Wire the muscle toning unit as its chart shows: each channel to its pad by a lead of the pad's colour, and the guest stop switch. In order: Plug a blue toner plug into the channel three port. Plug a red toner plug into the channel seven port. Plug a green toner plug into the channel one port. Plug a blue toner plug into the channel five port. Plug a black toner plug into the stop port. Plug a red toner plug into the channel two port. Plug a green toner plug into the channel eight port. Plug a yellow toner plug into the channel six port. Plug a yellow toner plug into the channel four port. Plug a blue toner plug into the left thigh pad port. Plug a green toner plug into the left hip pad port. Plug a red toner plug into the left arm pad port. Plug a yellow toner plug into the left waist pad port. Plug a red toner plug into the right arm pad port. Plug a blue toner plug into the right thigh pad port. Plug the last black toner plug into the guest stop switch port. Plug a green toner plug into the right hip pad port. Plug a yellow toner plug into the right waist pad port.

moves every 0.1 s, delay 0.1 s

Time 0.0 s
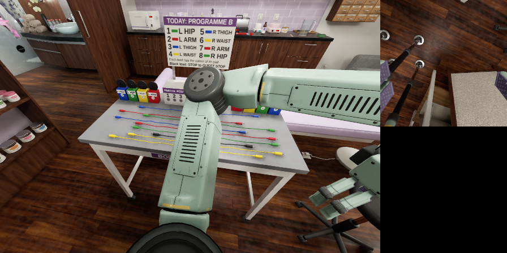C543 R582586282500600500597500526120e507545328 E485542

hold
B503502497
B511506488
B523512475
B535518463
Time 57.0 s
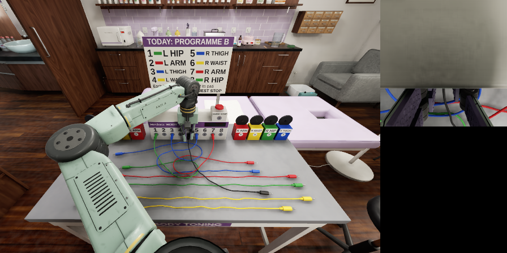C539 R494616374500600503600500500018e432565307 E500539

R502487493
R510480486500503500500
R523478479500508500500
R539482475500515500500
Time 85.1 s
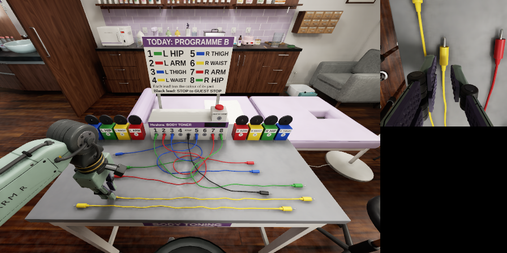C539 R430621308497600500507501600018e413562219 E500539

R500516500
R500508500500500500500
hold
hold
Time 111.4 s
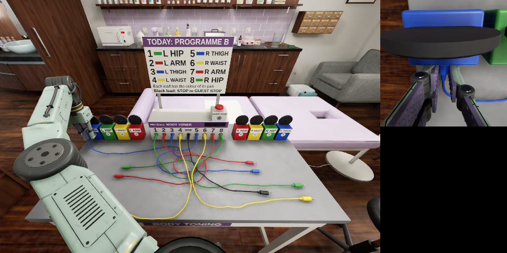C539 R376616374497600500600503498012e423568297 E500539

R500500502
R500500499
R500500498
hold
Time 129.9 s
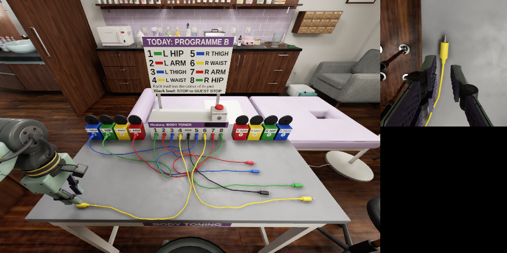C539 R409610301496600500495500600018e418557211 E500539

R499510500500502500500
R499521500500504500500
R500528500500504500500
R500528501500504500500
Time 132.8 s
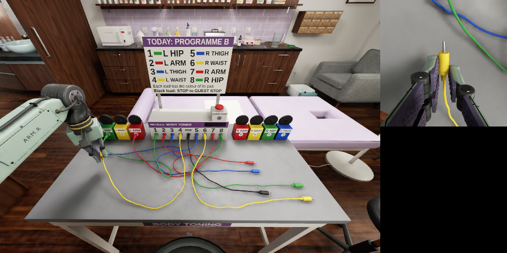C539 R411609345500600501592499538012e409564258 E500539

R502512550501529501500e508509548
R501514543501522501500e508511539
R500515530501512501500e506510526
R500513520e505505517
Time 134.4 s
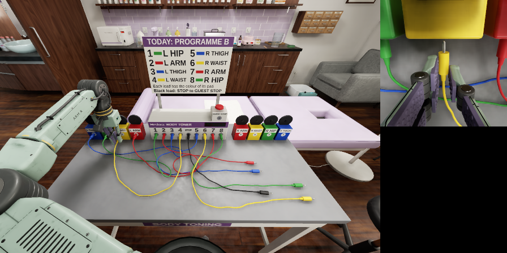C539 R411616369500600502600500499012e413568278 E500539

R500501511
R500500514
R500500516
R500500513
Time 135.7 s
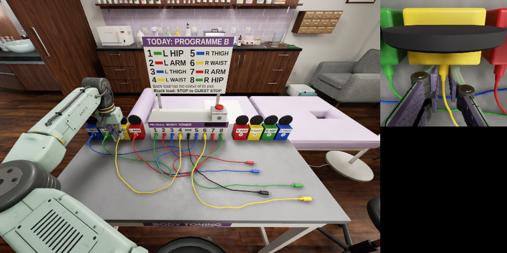C539 R411616374500600502600500499012e415569283 E500539

R500500498500500500506
hold
hold
R501495498
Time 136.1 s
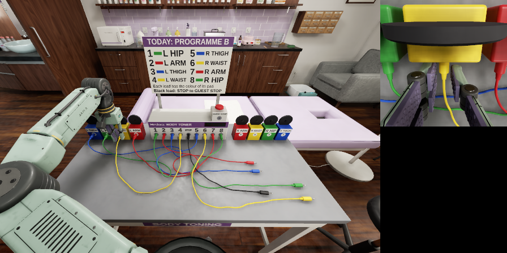C539 R411616373500600503600500499018e415569282 E500539

R502486494
R510479489500502500500e498488489
R524478485500505499500e497487487
R541481484500510500500e498487489
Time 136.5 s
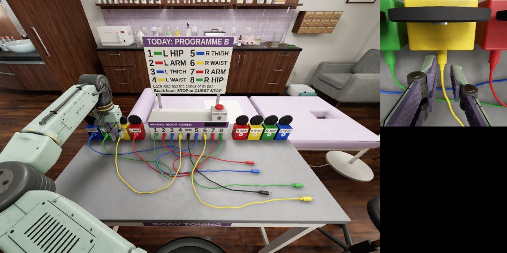C539 R415611370500600503600500498018e414565279 E500539

R553488484500515500500e499492493
R561494486499519499500e500497497
R564499488499521499500e502500505
R567501489499522499500e504500511
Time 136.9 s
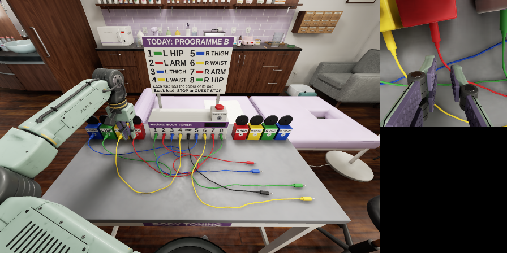C539 R437606364500600503597500475018e414562277 E500539

R567503490500521499500e505502514
R565503490500521499500e507502518
R565503490500521499500e510501522
R566502490500522499500e513499526
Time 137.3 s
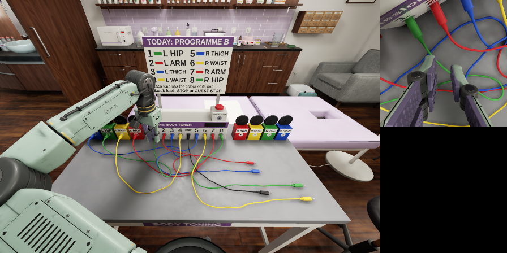C539 R461607360501600503587501450018e416563282 E500539

R565502489499521499500e516498529
R565502489499521499500e519499532
R565503490500521500500e523500535
R565502490500521499500e526501536
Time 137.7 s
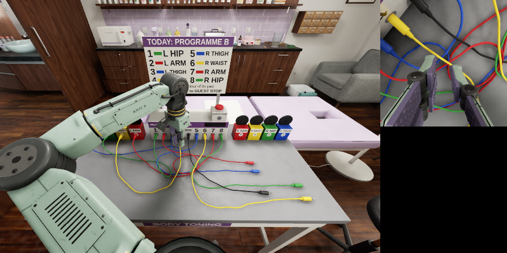C539 R492608355502600502564500424018e425562298 E500539

R565502489500521499500e530499536
R564502489500521499500e534498536
R565503490500521499500e538499536
R565503490500521499500e543501536
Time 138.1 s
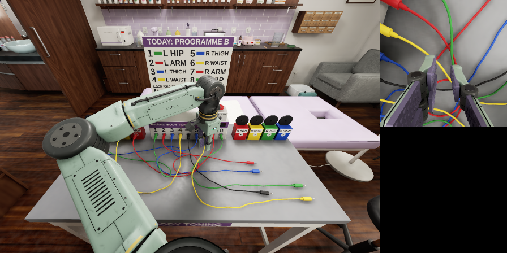C539 R519609351502600501538500408018e440561313 E500539

R565502489500521499500e547501534
R561502490500521499500e547499529
R554502491500521499500
R544501493500518499500
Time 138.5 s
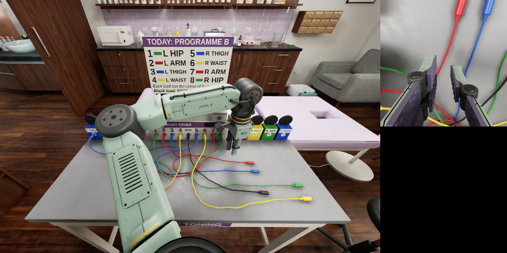C539 R546610347503600500508500400018e459561326 E500539

R532501495500512499500
R520501497501507499500
hold
R501500500
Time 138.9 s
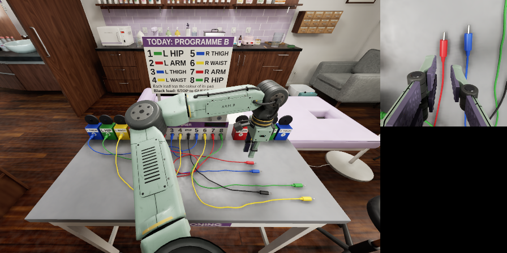C539 R557610345503600499492500400018e467562330 E500539

hold
hold
R500510500e500501500
R500520500499501501500
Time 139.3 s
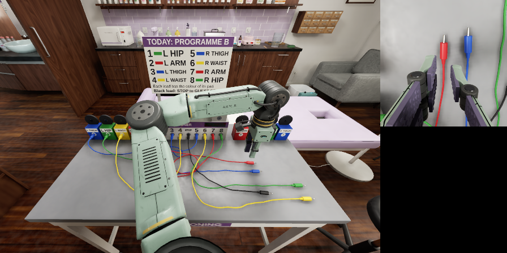C539 R558610345504600500492500400018e467562330 E500539

R500528500
R500528501500501500500
R500523500
R500516500
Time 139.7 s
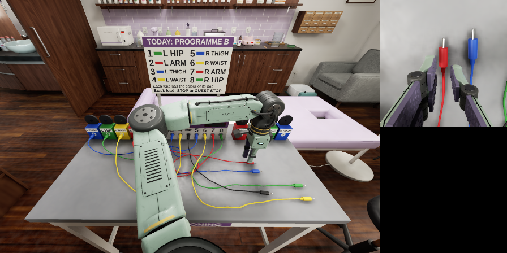C539 R558621345503600499491499400018e467568331 E500539

R500509500
R500503500
hold
R500499500500500500482
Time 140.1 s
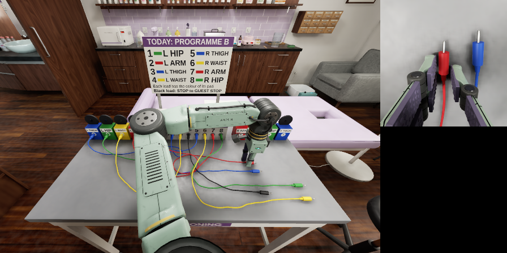C539 R558625345503600499491500400018e467569331 E500539

hold
hold
hold
hold
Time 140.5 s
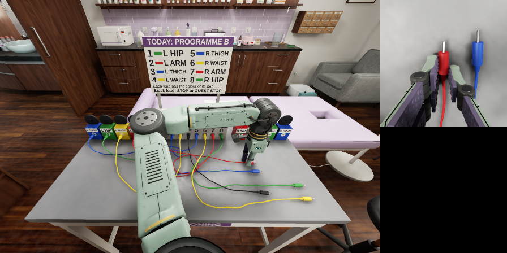C539 R558624345503600499491500400013e467569331 E500539

hold
hold
hold
R500492500500495500500e501492499
R500483500500487500500e502486498
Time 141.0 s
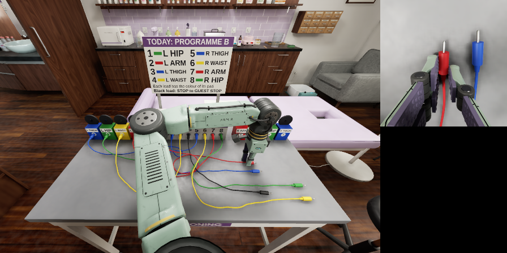C539 R558624345503600499491500400012e467569331 E500539

R500480501500477500500e501483497
R500481502500468500500e500482496
R500481503500464500500e502481496
R501480505500463500500e503482496
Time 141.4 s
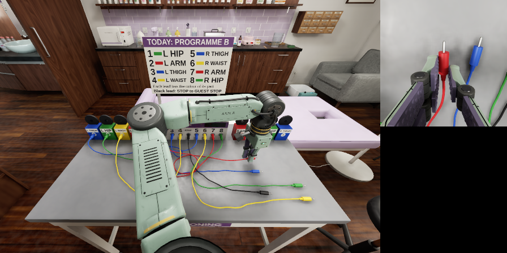C539 R558617346503600501522500402012e467563330 E500539

R501480511500462500500e505482496
R501484516499463500500e507484497
R501491522499463500500e508486498
R501498525500463501500
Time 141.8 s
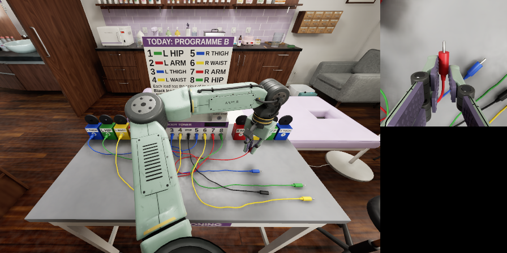C539 R558609351502600501574499433012e470553328 E500539

R501504524500464501500
R501507522501464500500
R501511521501468500500e507500502
R501513522501473500500e508500502
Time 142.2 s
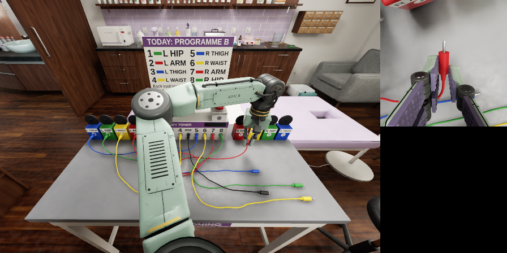C539 R559611361500600502598500479012e474553329 E500539

R500514520500484500500e507504503
R500512515e504506503
R500507508
hold
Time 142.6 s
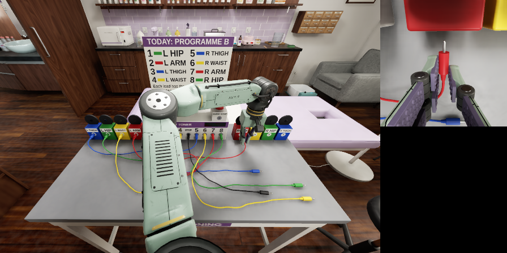C539 R559616368500600502600500499012e476554330 E500539

R500500500
hold
hold
R500500503
R500500506
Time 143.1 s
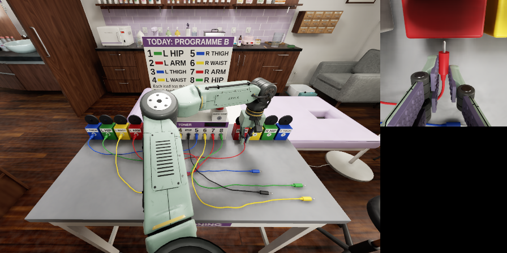C539 R559616369500600502600500498012e476555330 E500539

R500500509
R500500511
R500500514
R500500516
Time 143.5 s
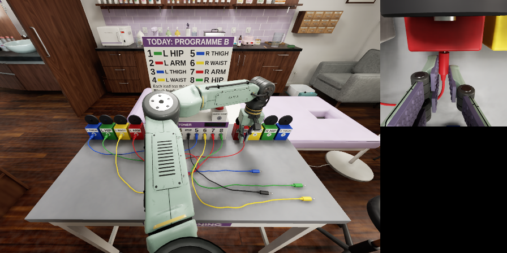C539 R559616372500600502600500498012e478556331 E500539

R500500513
hold
hold
R500501503
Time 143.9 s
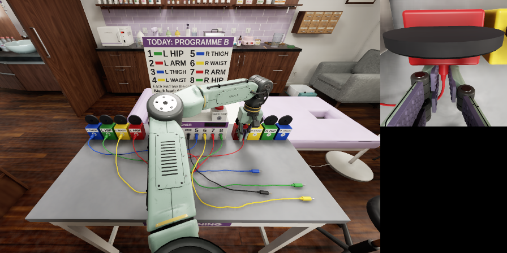C539 R559616375500600500600500498012e480557332 E500539

R500501499
R499500498
hold
hold
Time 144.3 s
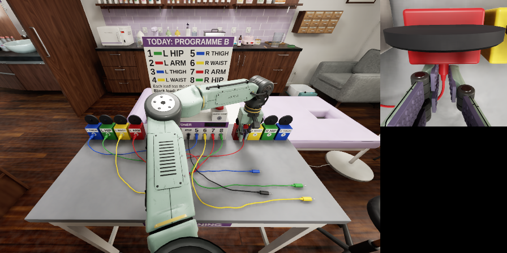C539 R559616374500600502600500498012e478556331 E500539

R500500499500499500515
R500500499500499500506
hold
hold
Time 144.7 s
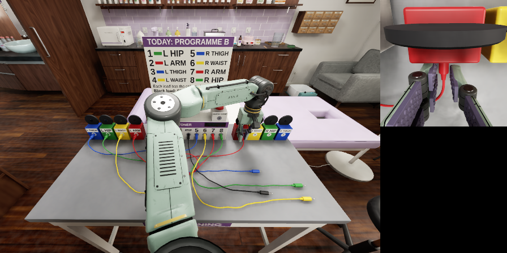C539 R559616374500600502600500499018e478557331 E500539

R500498499
R500491494e499492497
R500484488500502500500e496488495
R500482480500512500500e493489495
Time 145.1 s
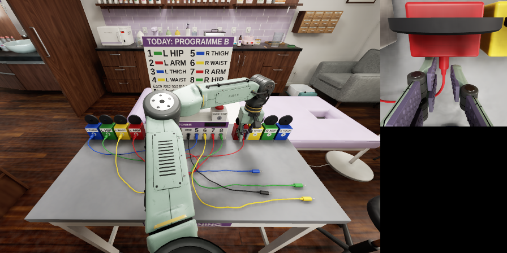C539 R559613372500600503600500498018e477554330 E500539

R500484472500524500500e490493495
R500490467500532500500e488497496
R501494464500535500500e488501497
R502498462500537500500e489504498
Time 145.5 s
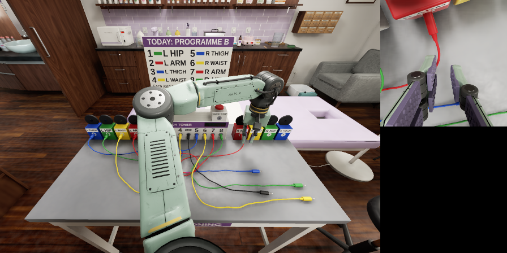C539 R559608358501600503590500457018e472552328 E500539

R501501463500538500500e491508500
R501503465499538500500e492509501
R501504468499538500500e495510502
R501504472499538500500e497510502
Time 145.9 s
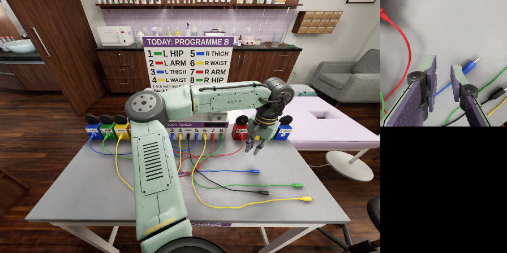C539 R560609344503600502555500416018e469555328 E500539

R501503477500537500500
R500503482500535500500
R500503485500531500500
R500502491499520500500
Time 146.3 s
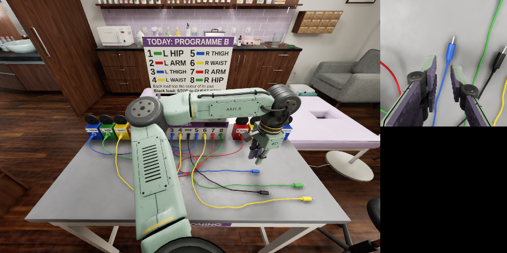C539 R560610335504600501507501400018e468560329 E500539

hold
hold
hold
R501510500500500500500e500500500
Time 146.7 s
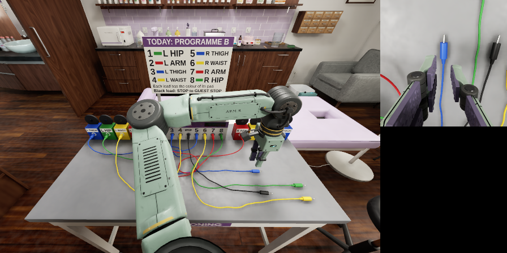C539 R560610335504600500500500400018e468561330 E500539

R501521500500501500500
R500528500
R500529500500501500500
R500524500
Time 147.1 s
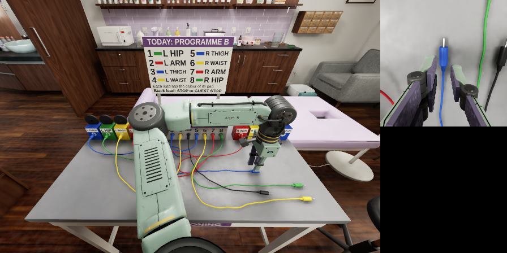C539 R560620335504600500499500400018e468566331 E500539

R500516500
R500508500
hold
hold
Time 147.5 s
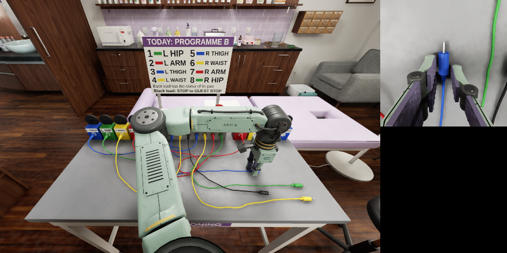C539 R560625335504600500499500400018e468568331 E500539

R500500500500500500482
hold
hold
hold
hold
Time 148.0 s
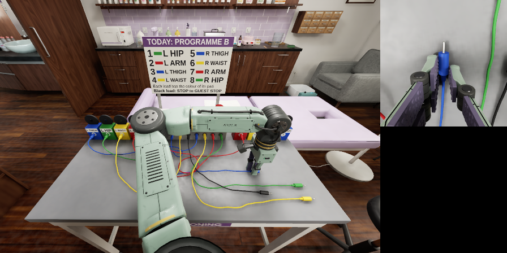C539 R560625335504600500499500400012e468568331 E500539

hold
hold
hold
R501489500500497500500
R503478501500491500500e504484498
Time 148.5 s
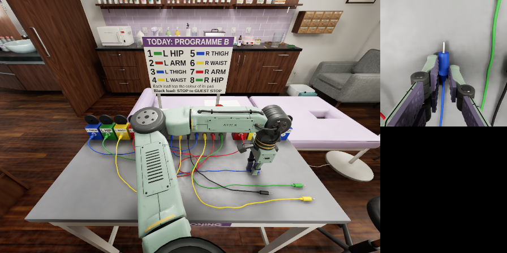C539 R560625335504600500499500400012e468568331 E500539

R510470505500480500500e513477499
R520469510500469501500e521473500
R533474516500463501500
R543481521500463500500
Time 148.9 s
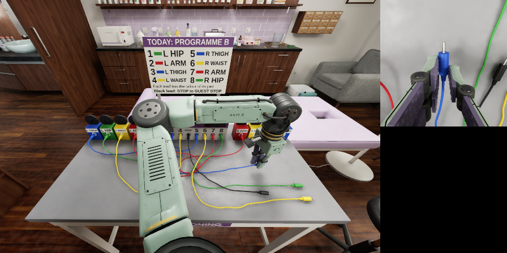C539 R566612338503600501533500406012e477557331 E500539

R548490524500463500500
R551496525501462499500e553490502
R550500526502463499500e553493499
R551502527501462499500e555498497
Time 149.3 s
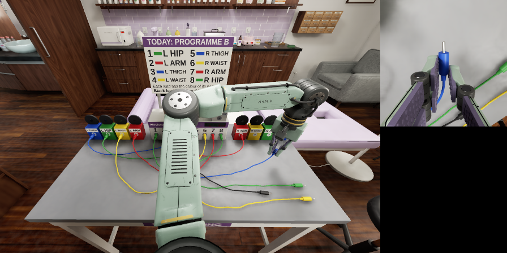C539 R583608346501600501572500431012e493554333 E500539

R548506528501462500500e555505495
R545508530501463500500e555508492
R538512531502469499500e549512492
R527515529502478499500e539514493
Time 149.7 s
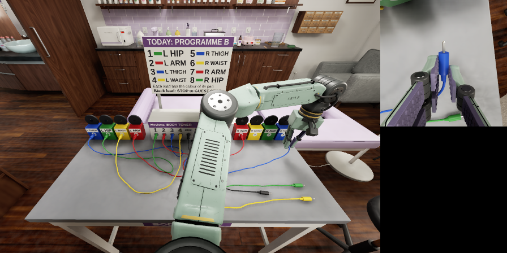C539 R606610360500600501599500485012e523557330 E500539

R515515524501488499500e524512495
R506514518
R501509510501500500500
hold
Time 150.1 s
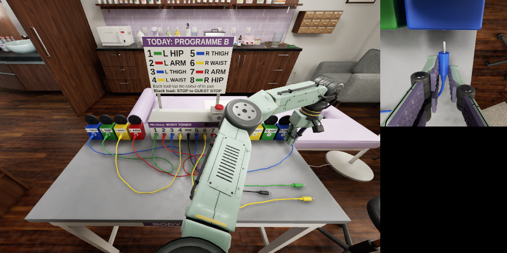C539 R611616368500600502600500500012e530561328 E500539

hold
hold
R500500503
R500500506
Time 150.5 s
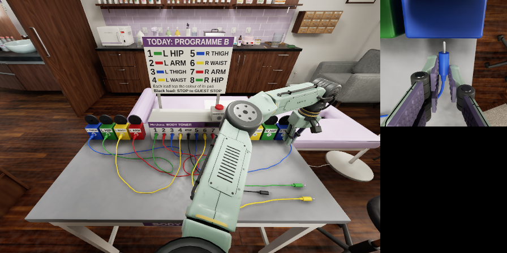C539 R612616369500600503600500500012e530561328 E500539

R500500509
R500500511
R500500514
R500501516
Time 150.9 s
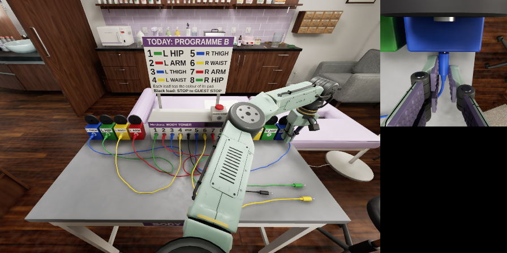C539 R612616373500600502600500500012e534563327 E500539

R500501512
hold
hold
R500500502
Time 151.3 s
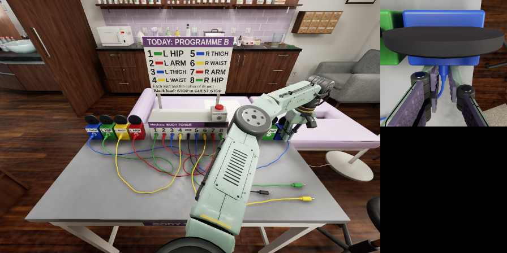C539 R612616375499600501600501500012e536564327 E500539

R499500499
R499500498
hold
hold
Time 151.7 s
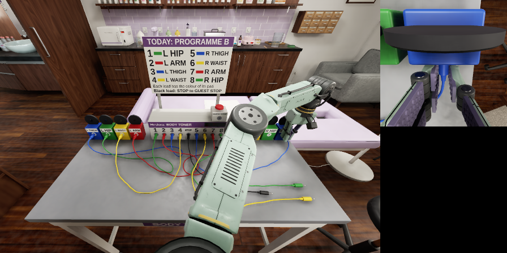C539 R611616374500600503600500500012e533563327 E500539

R500500499500500500514
R500500499500500500506
hold
hold
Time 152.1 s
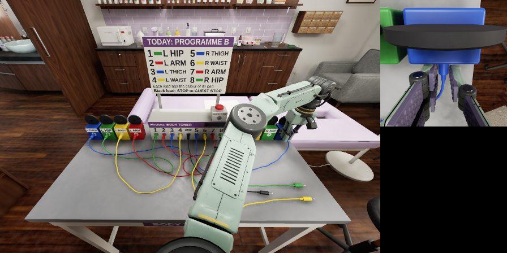C539 R611616374500600503600500500018e533563327 E500539

R500498499
R499491495
R497483488500501500500
R489479477500508500500e476481505
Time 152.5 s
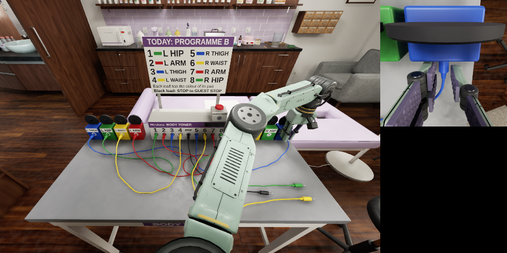C539 R611614373500600503600500500018e531561327 E500539

R479480468500518500500e461477508
R469486461500527500500
R462492454499534500500
R458498452499537501500
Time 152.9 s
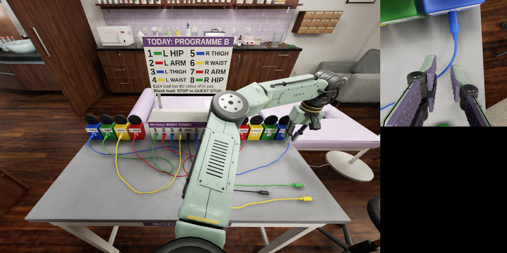C539 R602607359501600504596500471018e511553331 E500539

R456502452499538501500e446496504
R456504453499538501500e449499501
R456504453499538501500e452504500
R456505453498538501500e454508499
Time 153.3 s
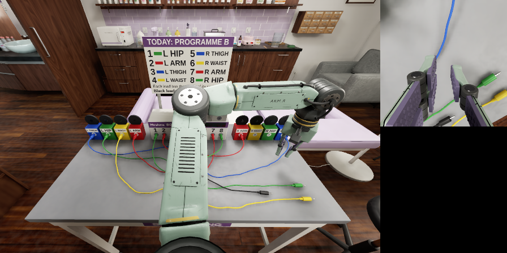C539 R583608338503600504566501425018e489552332 E500539

R457505454498537501500e458509497
R461504459499537501500e464512497
R465504463499538500500e470515497
R474503472499533501500
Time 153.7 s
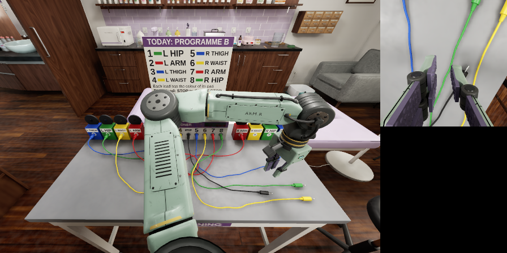C539 R568609322504600502525501403018e476555331 E500539

R481503479499526501500
R491501489499514501500
R497500497499505500500
R500500500499501500500
